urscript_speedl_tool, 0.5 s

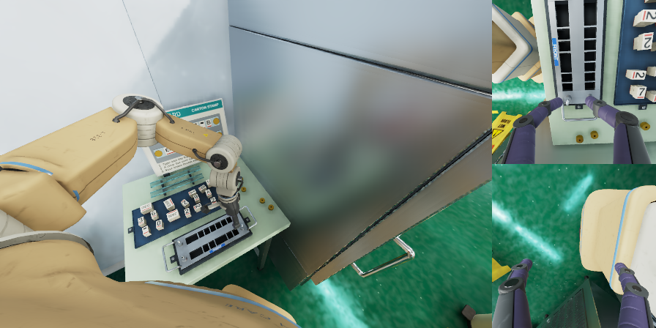R 274 935 -217, 0 100 0, -92 0 39, 126, tips 0 -74 146, 0 74 147. L -53 569 284, 0 100 0, -48 0 88, 35, tips 0 26 146, 0 -25 146. Base. Head 23 45. Camera 1532, 0 71 70, 100 0 0

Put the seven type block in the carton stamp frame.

speedl(in_tool([0.003, -0.002, 0.001, 0.00, -0.01, 0.00]), a=5) # right
rq_move(0) # right
set_thumb([0.000, 0.000, 0.000]) # right
set_index([0.000, 0.000, 0.000]) # right
speedl(in_tool([0.001, -0.007, -0.003, 0.00, 0.00, 0.00]), a=5) # left
rq_move(184) # left
set_thumb([0.000, 0.000, 0.000]) # left
set_index([0.000, 0.000, 0.000]) # left
set_base([0.038, 0.046, -0.080])
set_head([0.00, 0.00])
